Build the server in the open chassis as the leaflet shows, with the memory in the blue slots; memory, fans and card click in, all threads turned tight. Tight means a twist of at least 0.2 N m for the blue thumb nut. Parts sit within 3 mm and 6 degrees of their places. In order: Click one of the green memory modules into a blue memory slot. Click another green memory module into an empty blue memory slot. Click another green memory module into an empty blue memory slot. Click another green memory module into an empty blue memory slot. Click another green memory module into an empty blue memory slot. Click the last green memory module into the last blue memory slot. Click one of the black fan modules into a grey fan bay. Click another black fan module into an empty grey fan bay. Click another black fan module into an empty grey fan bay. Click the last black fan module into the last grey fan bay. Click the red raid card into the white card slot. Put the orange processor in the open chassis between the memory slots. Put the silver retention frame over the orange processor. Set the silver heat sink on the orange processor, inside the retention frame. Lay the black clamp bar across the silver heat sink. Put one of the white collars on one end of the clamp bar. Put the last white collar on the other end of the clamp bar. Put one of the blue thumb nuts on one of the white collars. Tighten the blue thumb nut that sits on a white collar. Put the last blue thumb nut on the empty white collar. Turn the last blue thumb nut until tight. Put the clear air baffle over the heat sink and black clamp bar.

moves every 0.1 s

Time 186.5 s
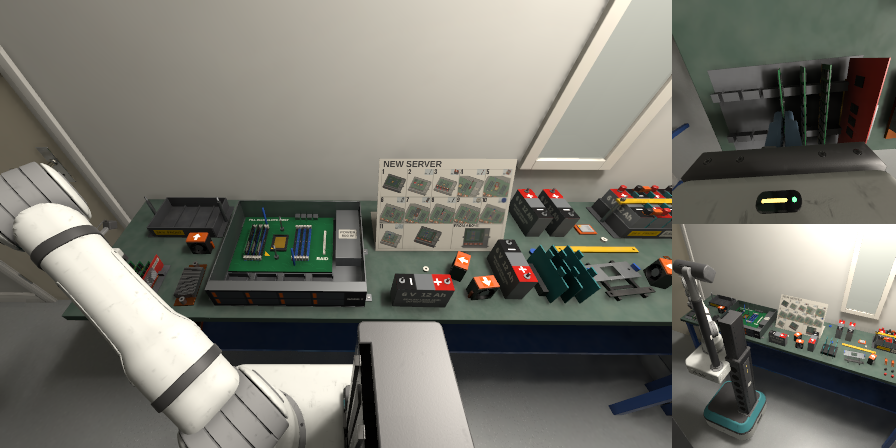C545 R340676366500600500600500499003e397561321 E410546

R500485500
R500470500
R501454500
R503448501
R511446504
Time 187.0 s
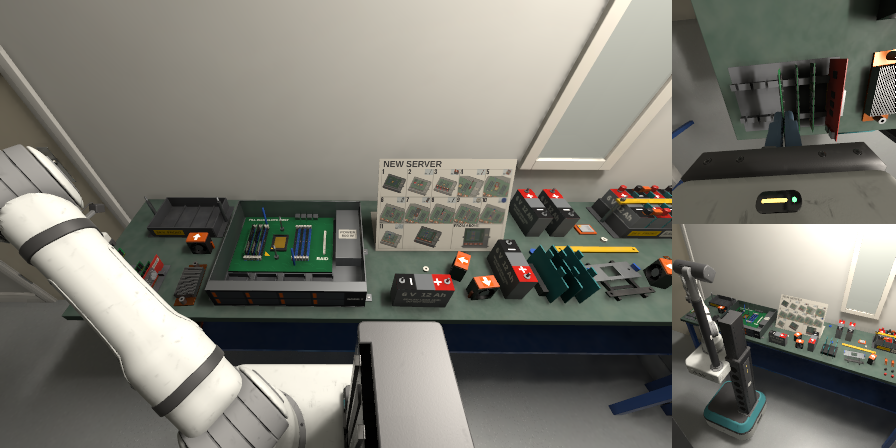C545 R341658366500600500600500499003e402553317 E410546

R522450507
R535462511
R545475514
R552489516
R555496516
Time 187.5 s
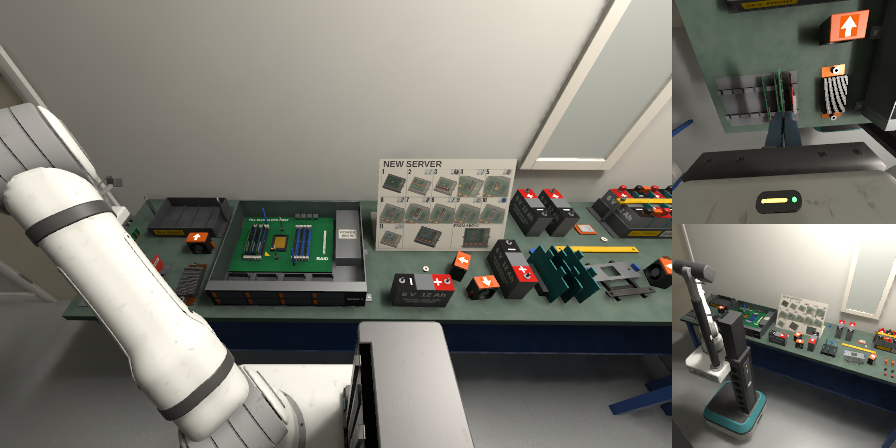C545 R361644373500600500600500499003e416540315 E410546

R555499516
R555500517
R555500517
R555500517
R554499517
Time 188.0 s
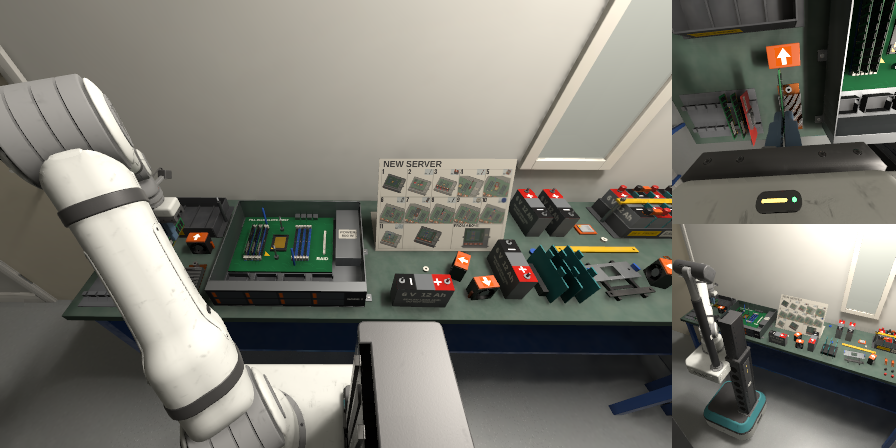C545 R389644381500600500600500499003e430533317 E410546

R554499516
R555500517
R555500517
R555500517
R554499516
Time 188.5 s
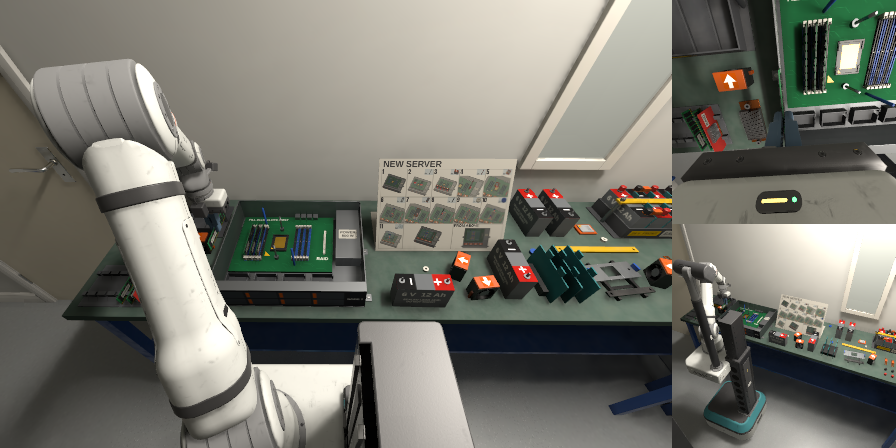C545 R417644389500600500600500499003e443530320 E410546

R555499516
R555500517500500500500
R555501517
R554500517
R554501516
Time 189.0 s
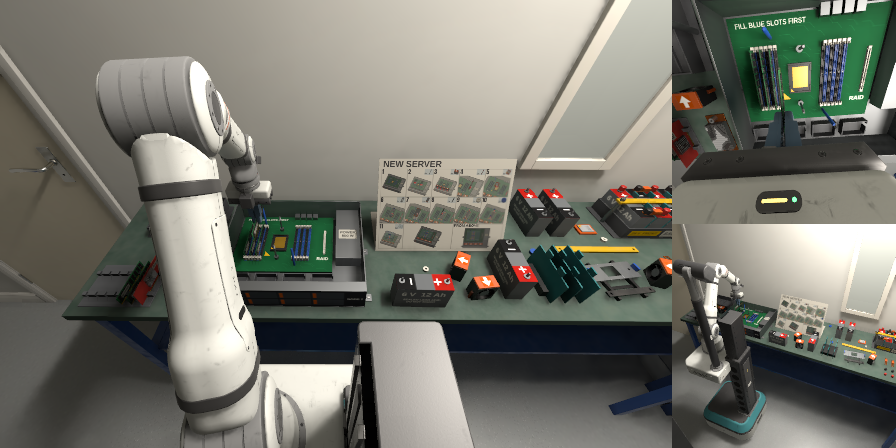C545 R445644397500600500600500499003e455530323 E410546

R553504516
R550515516
R544527514
R532540510
R519546505
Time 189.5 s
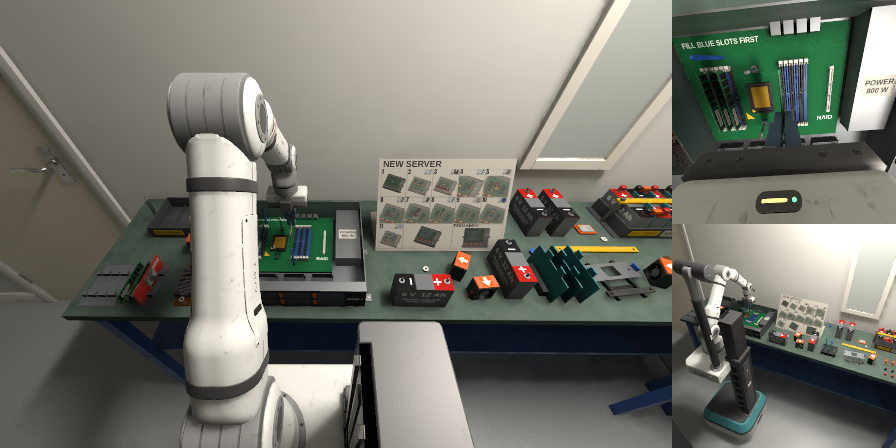C545 R467656404500600500600500499003e465536332 E410546

R508544502
R502534500
R500519500
hold
R499500500
hold
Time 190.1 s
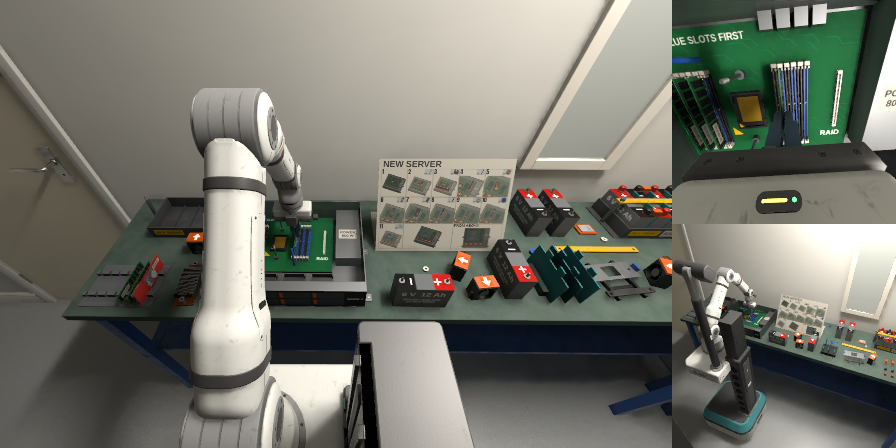C545 R468668404500600500600500499003e466543340 E410546

hold
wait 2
R500505499
R500511499
R500517499
R500519499
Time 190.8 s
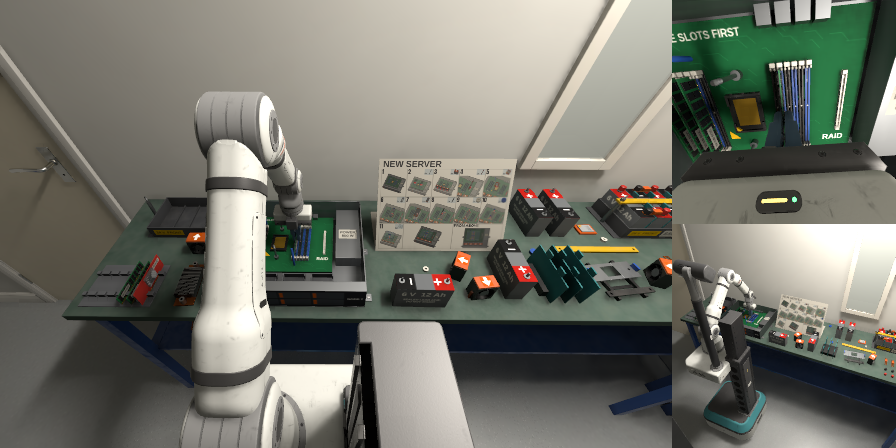C545 R468672404500600500600500499003e466545342 E410546

R499521500
R500524500
R500524500
R500518499
R500509499
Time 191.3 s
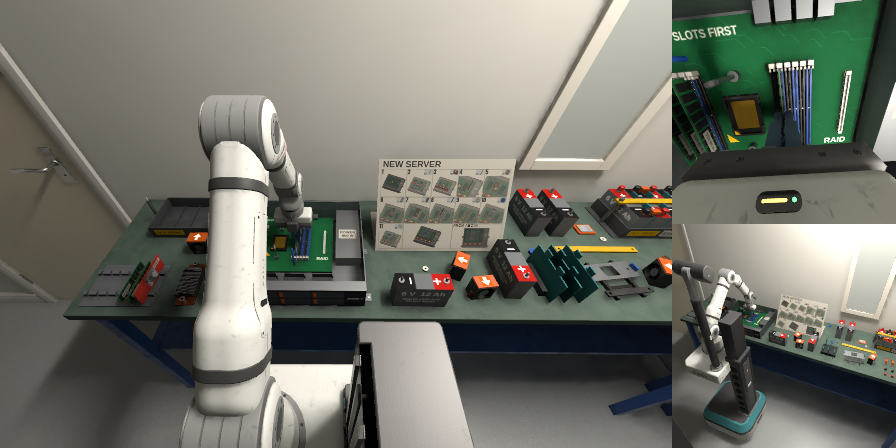C545 R468674405500600501600500499003e466546344 E410546

R500500499
R499498499
hold
hold
R500497499499500500510
R500497500499500500507
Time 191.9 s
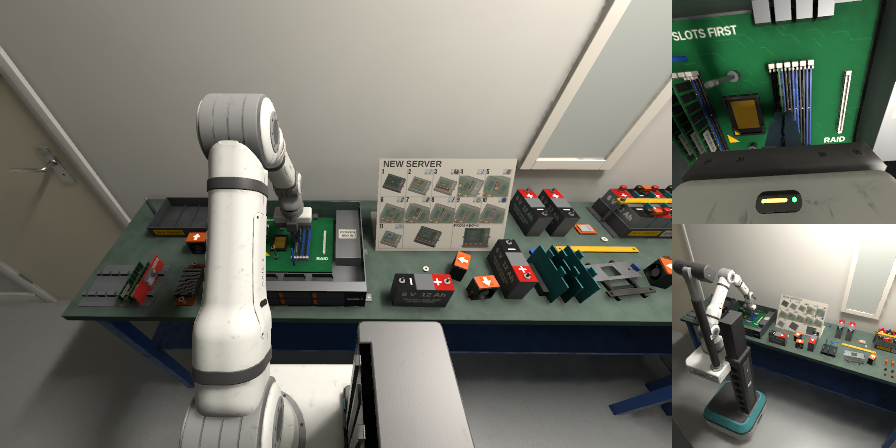C545 R468674404500600501600500499003e466546342 E410546

hold
hold
hold
hold
hold
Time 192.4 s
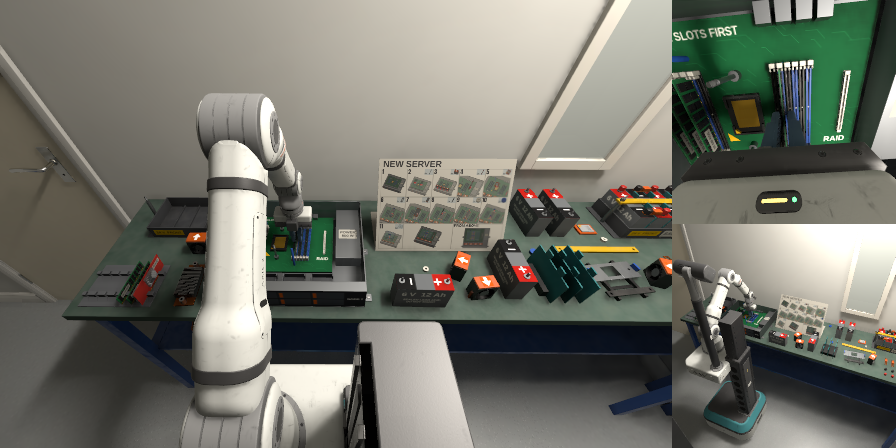C545 R468673404500600500600500499010e466546342 E410546

R500486500
R499470500
R494454498
R487450495
R474455492
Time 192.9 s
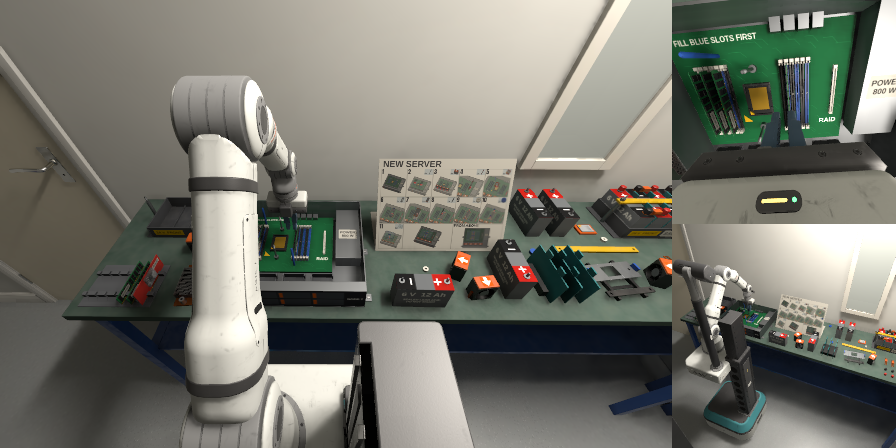C545 R464655403500600500600500499010e465537334 E410546

R462465488
R451479484
R447490482500500500508
R445498482
R445500482
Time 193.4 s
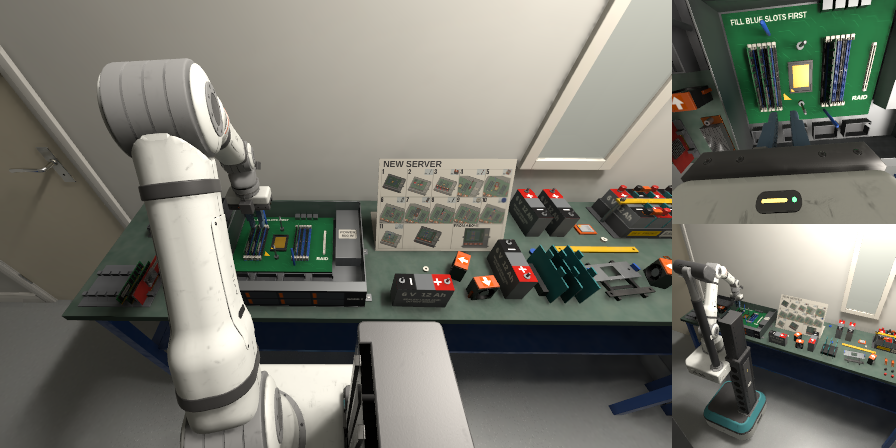C545 R439648395501600500600499499018e455531324 E410546

R444500482
R444500482
R444500481
R445500481
R445500482
